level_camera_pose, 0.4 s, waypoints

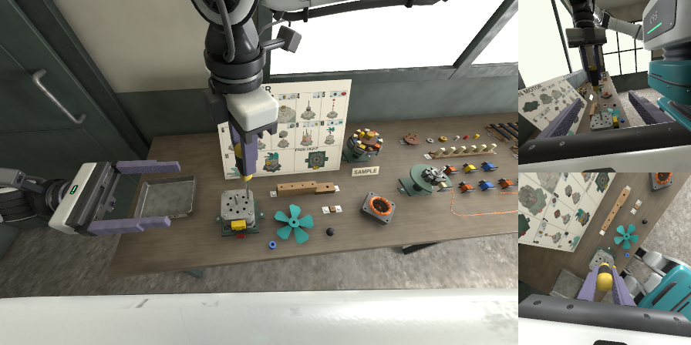R -28 288 235, 0 100 1, 49 1 -87, 28. L -179 316 184, 99 5 10, 10 0 -100, 112. Base. Head -1 54. Camera 1354, 0 81 59, 100 0 0
R493572309500600501549501413028 L455579296599505510510500400112 B500500500 E500500

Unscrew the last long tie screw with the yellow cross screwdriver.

R494572302500600500462500408000
